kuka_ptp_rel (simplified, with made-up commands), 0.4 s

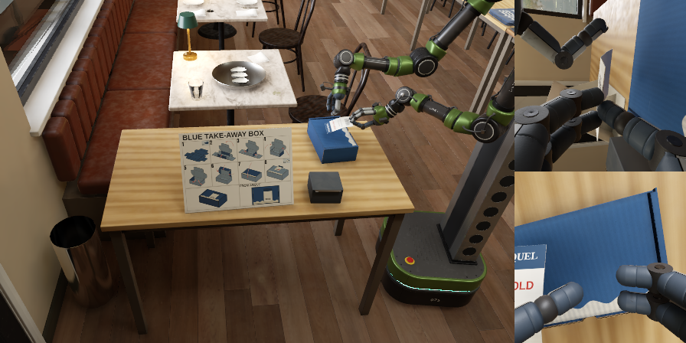R joints -4 22 74 42 -89 88, 630 -102 153, 15 5 -99, 10 -99 -4, 25, tips 0 -22 130, 12 21 131, -12 20 131. L joints -45 -2 92 -30 -68 57, 544 -21 172, 97 11 -23, -22 -2 -97, 0, tips 0 6 144, 12 -6 146, -12 -5 146. Torso joints 759. Base. Camera 893 1535 1173, 3 -76 -65, -100 -6 3

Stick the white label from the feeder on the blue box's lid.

R: PTP_REL {A1 -0.09, A2 -0.13, A3 0.28, A4 -0.05, A5 -0.03, A6 0.14}
R: GRIP(25.6)
L: PTP_REL {A1 -0.01, A2 -0.16, A3 0.22, A4 -0.01, A5 0.00, A6 0.01}
L: SET_thumb({thumb_x 0.0, thumb_y 0.2, thumb_z 1.1})
L: SET_middle({middle_x 0.0, middle_y 0.4, middle_z -1.1})
SET_base({forward 25.3, left -87.3, turn_left 5.77})
